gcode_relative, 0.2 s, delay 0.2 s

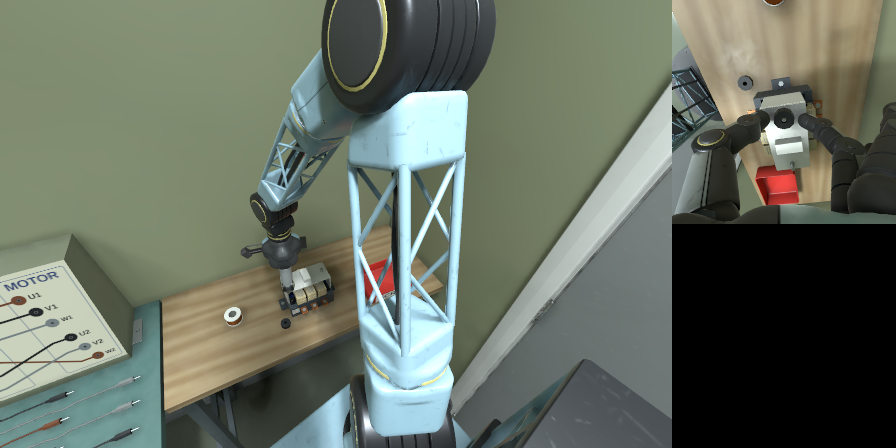R 520 -45 971, 2 -1 -100, 92 -39 2, 38, tips 0 -32 176, 30 124 157, 0 30 178, -30 124 157. Camera 8 154 1648, 61 -44 -66, -59 -81 0

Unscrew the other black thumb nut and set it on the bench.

G91 G1 X0.0 Y0.0 Z0.0 A0.0 B0.0 C0.0 S35.2
M100 (thumb) 0.0 3.0 0.0
M100 (middle) 0.0 -2.1 0.1
